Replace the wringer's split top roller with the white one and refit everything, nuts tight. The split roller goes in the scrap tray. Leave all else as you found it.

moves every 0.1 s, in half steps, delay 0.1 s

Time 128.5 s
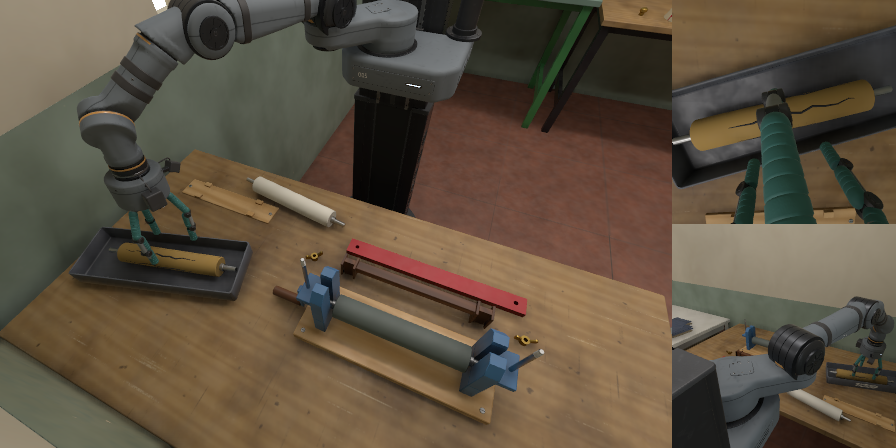C553 R400651356497599485406492467098e441556403

R587472554504512495500e536416538
R591486558506514495500e539428531
R593494557506514495500
R594498555506512495500
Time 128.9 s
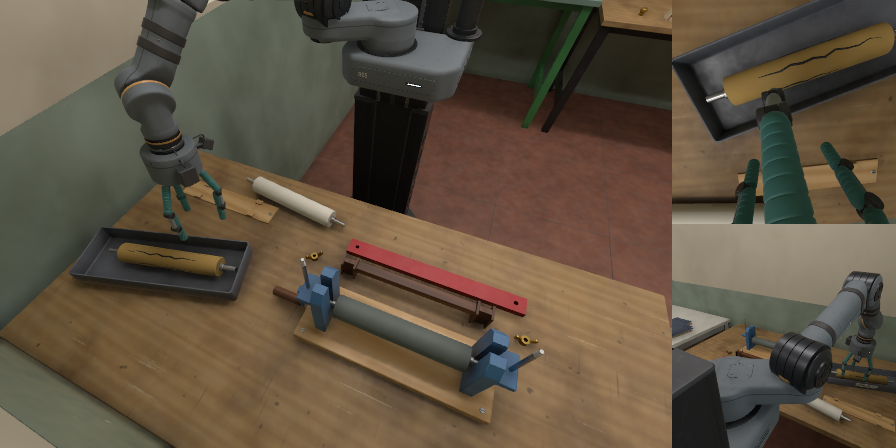C553 R419646368497599488403494477098e449537411

R593500557506512495500
R593500557507514496500
R592502556509514495500
R592502556508512494500
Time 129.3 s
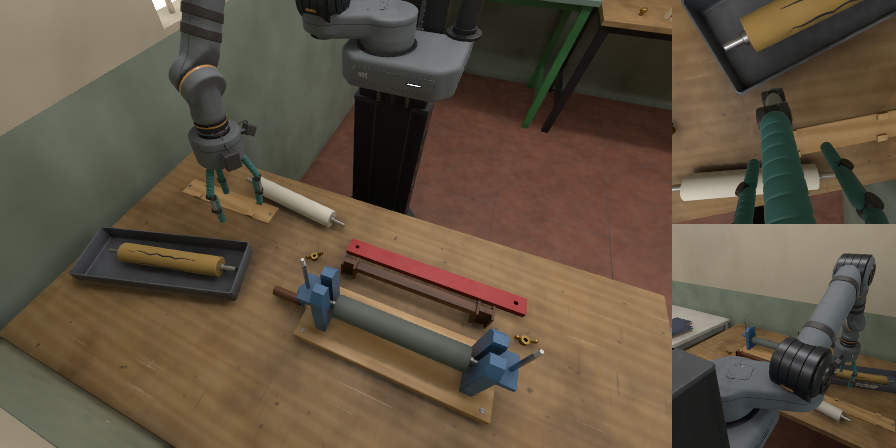C553 R440645380497600492401496486098e459526416

R592502556506512495500
R591500556507514496500
R587500554507512496500e546482514
R579502547505510497500e543484509
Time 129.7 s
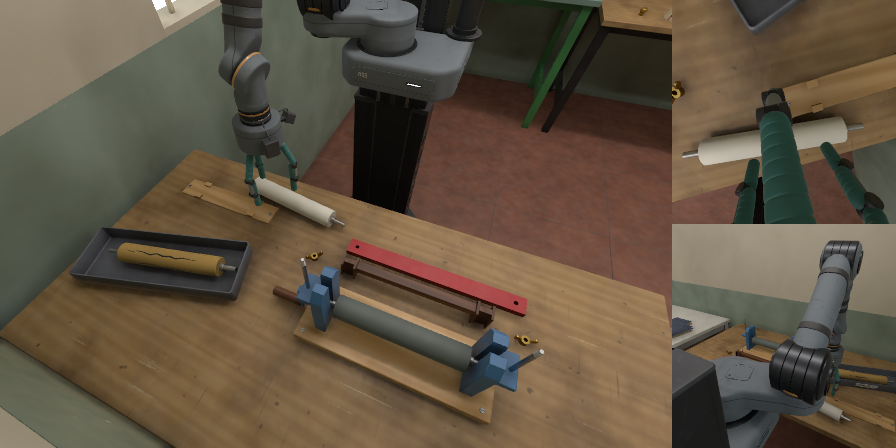C553 R460646393499600497400499496098e469519418

R560500536505508497500e532488501
R539500523505506497500e522492502
R519502510
hold
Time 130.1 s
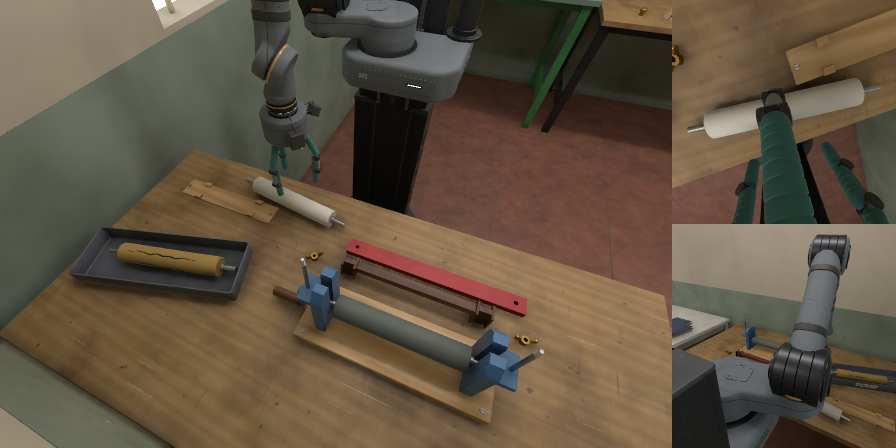C553 R471646400499600500400499502098e477516420

hold
R500500500
R500502500500500500490
R496514502
